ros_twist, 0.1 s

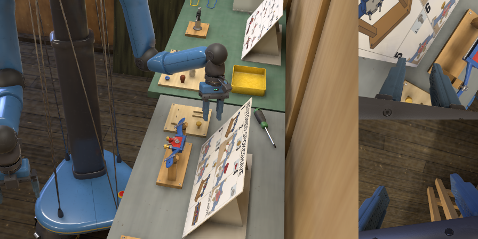R 613 -210 132, 0 0 -100, 0 100 0, 94. L 424 443 170, 31 -7 -95, -4 -100 6, 38. Base. Camera 1532 4 1157, -73 21 -65, 24 97 4

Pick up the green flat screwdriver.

right_twist: {linear: {x: 0.000, y: 0.000, z: 0.000}, angular: {x: 0.00, y: 0.00, z: 0.00}}
right_gripper: {position: 0.094}
left_twist: {linear: {x: -0.165, y: 0.167, z: -0.036}, angular: {x: 0.06, y: 0.23, z: 0.00}}
left_gripper: {position: 0.038}
cmd_vel: {linear: {x: 0.000, y: 0.000}, angular: {z: 0.00}}
